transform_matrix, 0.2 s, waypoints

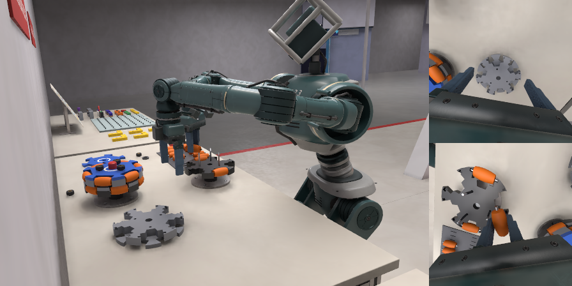R 449 -74 144, 0 0 -100, 64 77 0, 28. L 542 189 174, 1 -1 -100, -27 96 -1, 110. Base. Camera 587 1139 480, -17 -95 -26, -98 19 -4
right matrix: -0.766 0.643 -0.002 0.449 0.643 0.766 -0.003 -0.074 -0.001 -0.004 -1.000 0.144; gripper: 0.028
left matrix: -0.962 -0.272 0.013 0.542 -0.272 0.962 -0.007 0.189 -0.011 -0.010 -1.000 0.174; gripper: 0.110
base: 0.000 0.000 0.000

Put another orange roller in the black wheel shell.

right matrix: -0.713 0.701 0.001 0.447 0.701 0.713 0.005 -0.051 0.003 0.004 -1.000 0.105; gripper: 0.000
